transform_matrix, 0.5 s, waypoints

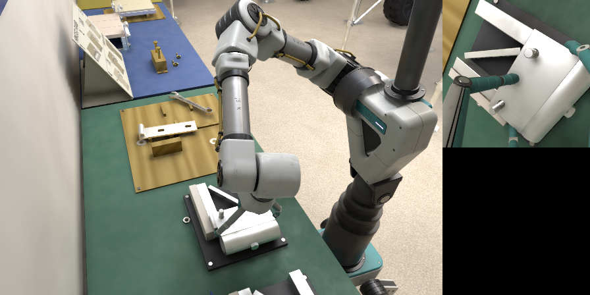R 464 44 68, 2 -44 -90, -5 89 -44, 104, tips 0 -2 198, 78 39 202, -78 38 202. Base. Camera 658 509 730, -21 -72 -66, -96 28 0
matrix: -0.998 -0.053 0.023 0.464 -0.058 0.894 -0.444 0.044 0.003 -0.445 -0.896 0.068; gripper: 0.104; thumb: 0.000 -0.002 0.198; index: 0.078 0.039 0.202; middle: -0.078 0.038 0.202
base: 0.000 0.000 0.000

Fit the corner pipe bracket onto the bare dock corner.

matrix: -0.998 -0.053 0.023 0.465 -0.057 0.896 -0.441 0.045 0.003 -0.442 -0.897 0.068; gripper: 0.108; thumb: 0.000 -0.004 0.199; index: 0.080 0.039 0.202; middle: -0.080 0.039 0.202
